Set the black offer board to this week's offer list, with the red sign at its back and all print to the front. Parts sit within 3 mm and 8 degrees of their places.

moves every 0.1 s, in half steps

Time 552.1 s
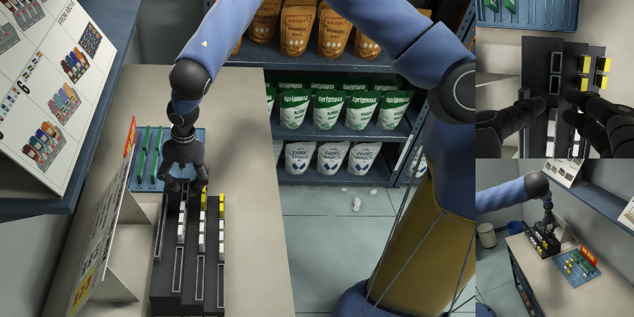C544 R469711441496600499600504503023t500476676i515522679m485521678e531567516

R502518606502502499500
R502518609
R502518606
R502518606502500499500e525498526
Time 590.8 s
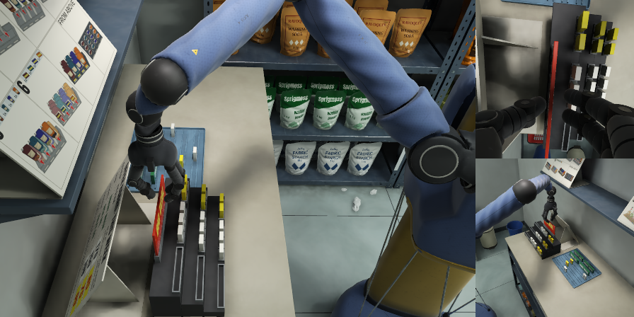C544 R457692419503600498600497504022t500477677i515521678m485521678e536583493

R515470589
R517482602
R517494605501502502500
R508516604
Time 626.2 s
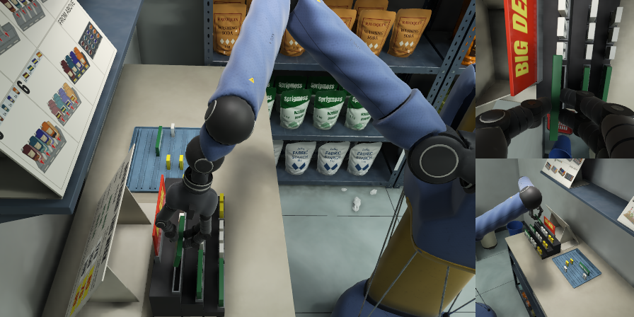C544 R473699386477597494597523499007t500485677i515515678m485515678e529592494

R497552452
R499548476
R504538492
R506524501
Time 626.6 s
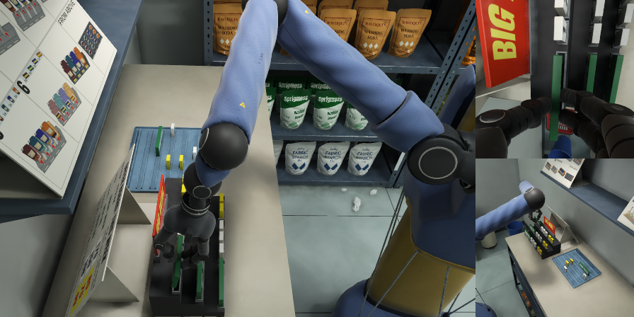C544 R472709381477597494597523499007t500485677i515515678m485515678e522598488

hold
hold
hold
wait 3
R502496503
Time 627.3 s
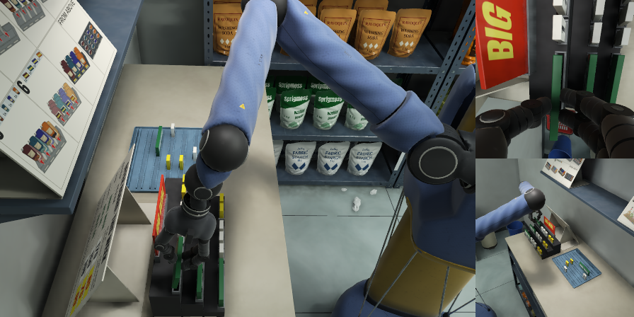C544 R472710381477597493597523499007t500485677i515515678m485515678e522599488

hold
hold
hold
R504504502
R506512501
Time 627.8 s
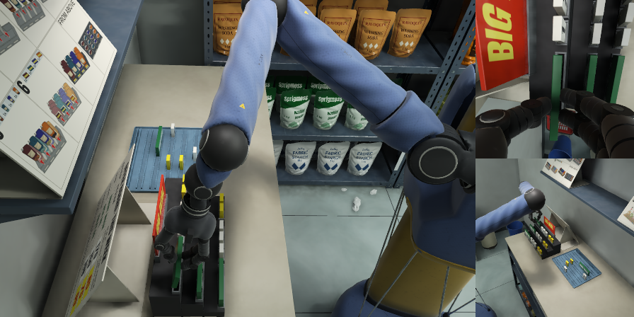C544 R472710381477597493597523499007t500485677i515515678m485515678e522599488

R506510501500502500500
R507504502500504500500
R507500502499504498500
R507498502499504496500
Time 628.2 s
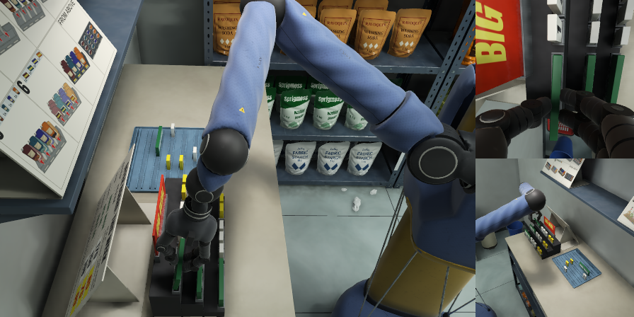C544 R473712381477597494597523497007t500485677i515515678m485515678e521600488

R499498506502500489500
R496502508502496483500
R492504506504496479500
R493506500507496480500e481504464
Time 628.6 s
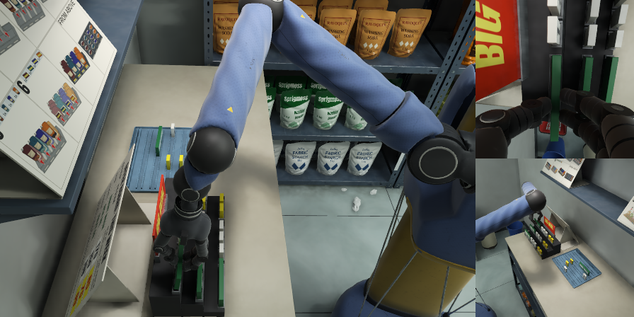C544 R472713382488599495599512499007t500485677i515515678m485515678e519602486

R492508496508498481500e484492449
R494508495509498486500e487486447
R498502497506498491500e491492462
R503498500
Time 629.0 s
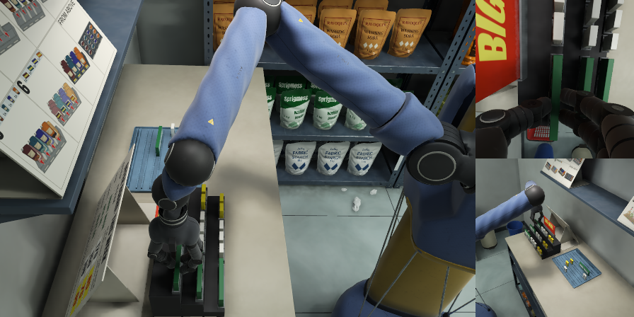C544 R470715381499600500600501501007t500485677i515515678m485515678e517599477

hold
hold
Rt500507497i500493498m500494498
Rt500502499i500498499m500498499
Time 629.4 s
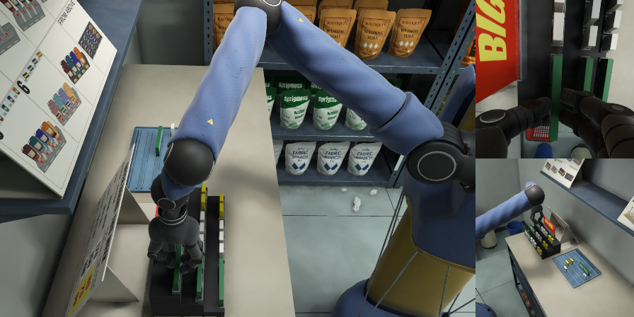C544 R470715381499600500600501501007t500485677i515515678m485515678e517599477

Rt500499500i500501500m500501500
Rt500498500i500502500m500502500
Rt500497500i500503500m500503500
Rt500496500i500504500m500504500
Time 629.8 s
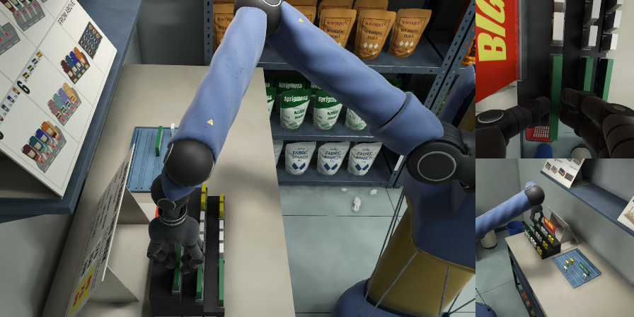C544 R470715381499600500600501501012t500483677i515517679m485517678e517599477

Rt500488500i500511500m500512500
Rt500481500i500518500m500519500
Rm500515500
hold
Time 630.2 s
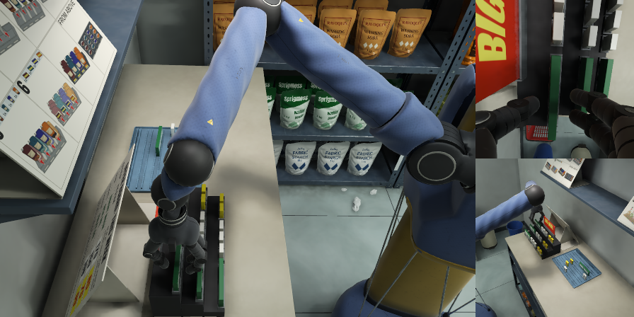C544 R470715381499600500600501501046t500465677i515533679m485534678e517599477

hold
hold
R503492500
R503476500
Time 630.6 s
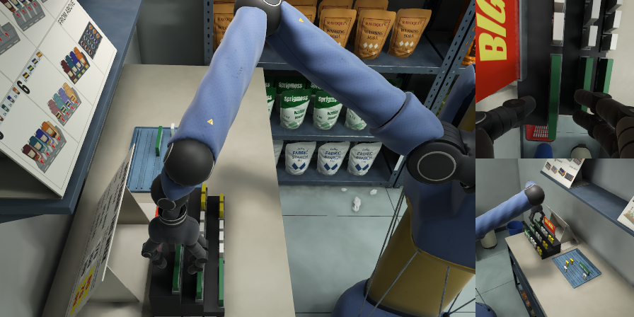C544 R470715381499600500600501501052t500462677i515536679m485536678e517599477

R504456502e520460487
R512434503e539434486
R525420506e542436493
R544416509
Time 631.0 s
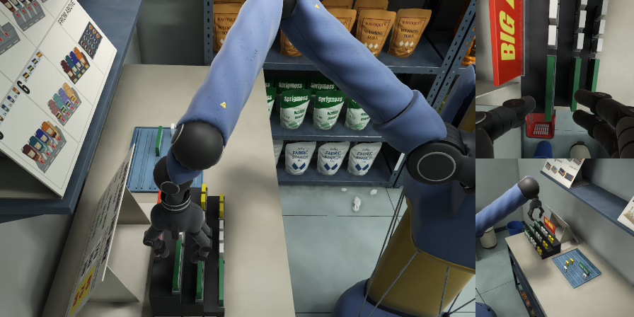C544 R474701382499600500600501501052t500462677i515536679m485537678e525587476

R561422514
R575436516
R580448517
R575460513
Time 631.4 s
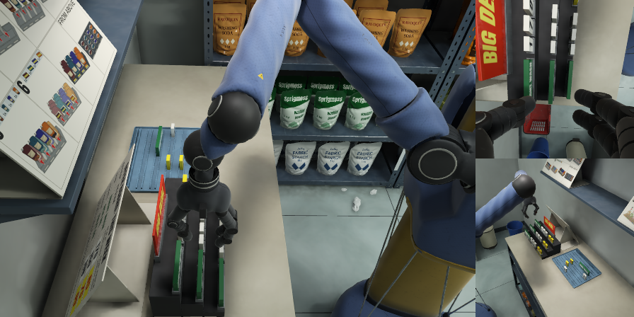C544 R489689385498600499600502501052t500462677i515536679m485537678e533580484

R564468512
R549478508502500496500
R536486508
R521494504
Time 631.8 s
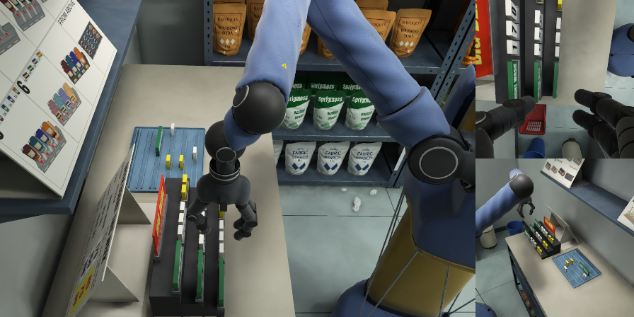C544 R498685386499600500600501501052t500462677i515536679m485537678e537578488

hold
hold
R503496500
hold
hold
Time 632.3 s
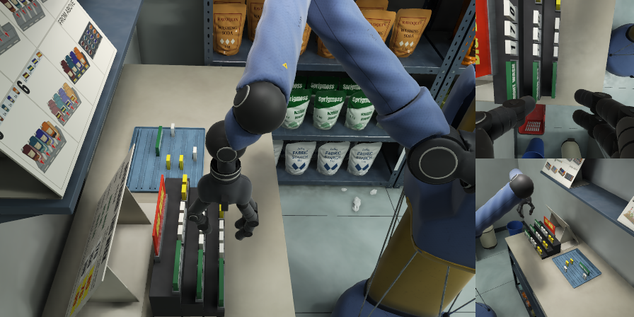C544 R498685386500600500600500501052t500462677i515536679m485537678e538578488

hold
R504496502
hold
R504496499
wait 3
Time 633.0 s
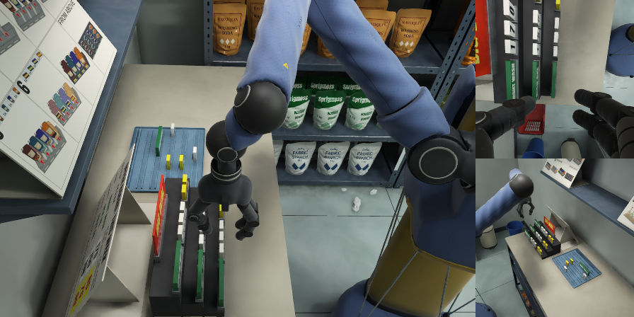C544 R498685386500600500600500501052t500462677i515536679m485537678e538578488

hold
hold
hold
hold
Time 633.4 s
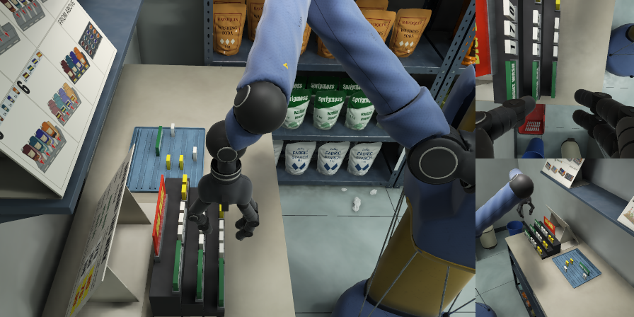C544 R498685386500600500600500501052t500462677i515536679m485537678e538578488

hold
hold
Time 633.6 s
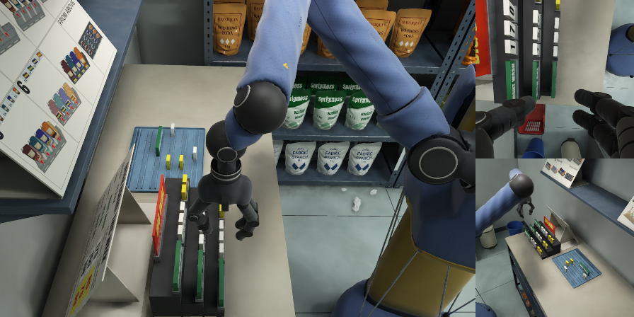C544 R498685386500600500600500501052t500462677i515536679m485537678e538578488

hold
hold
hold
hold
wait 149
done
